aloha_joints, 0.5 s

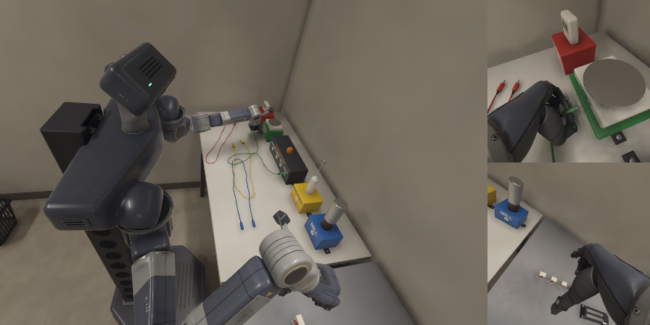R joints 73 86 -47 99 77 -99 18, 460 -372 304, 0 0 -100, 100 0 0, 72, tips 15 -12 123, 16 105 124, 6 44 74, -10 40 66, -21 39 60. L joints 61 65 -61 46 28 -64 89, 570 645 28, 43 -10 -90, 10 -98 16, 1, tips 19 -34 106, 19 -56 108, 7 -45 63, -10 -43 56, -22 -42 51. Torso joints 573. Base. Camera 211 -555 872, 17 73 -66, 98 -11 14
[1.068, 1.134, -1.065, 0.803, 0.491, -1.120, 1.560, 0.01, 0.019, -0.034, 0.106, 0.019, -0.056, 0.108, 0.007, -0.045, 0.063, -0.010, -0.043, 0.056, -0.022, -0.042, 0.051, 1.269, 1.497, -0.818, 1.723, 1.351, -1.722, 0.321, 0.75, 0.015, -0.012, 0.123, 0.016, 0.105, 0.124, 0.006, 0.044, 0.074, -0.010, 0.040, 0.066, -0.021, 0.039, 0.060, 0.573, 0.000, 0.000, 0.000]

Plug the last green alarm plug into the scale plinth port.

[1.062, 1.141, -1.061, 0.796, 0.494, -1.123, 1.556, 0.00, 0.019, -0.041, 0.103, 0.020, -0.049, 0.104, 0.007, -0.045, 0.063, -0.010, -0.043, 0.056, -0.021, -0.041, 0.051, 1.268, 1.497, -0.818, 1.722, 1.350, -1.722, 0.321, 0.75, 0.015, -0.012, 0.123, 0.016, 0.106, 0.124, 0.006, 0.044, 0.074, -0.010, 0.040, 0.066, -0.021, 0.039, 0.060, 0.573, 0.000, 0.000, 0.000]
